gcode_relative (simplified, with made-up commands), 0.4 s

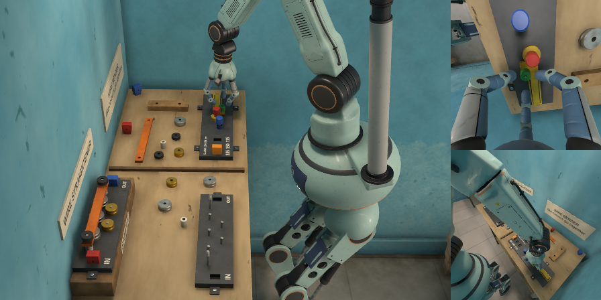R 249 -281 72, 2 0 -100, 65 -76 1, 38, tips 0 -27 146, 24 14 146, -23 14 146. Base. Camera 557 1421 1132, -15 -79 -59, -98 18 1

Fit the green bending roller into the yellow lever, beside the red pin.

G91 G1 X-13.5 Y14.7 Z68.3 A0.0 B0.0 C0.0 S52.0
M100 (thumb) 0.0 -7.6 0.5
M100 (index) 6.5 3.7 0.4
M100 (middle) -7.1 3.7 0.4
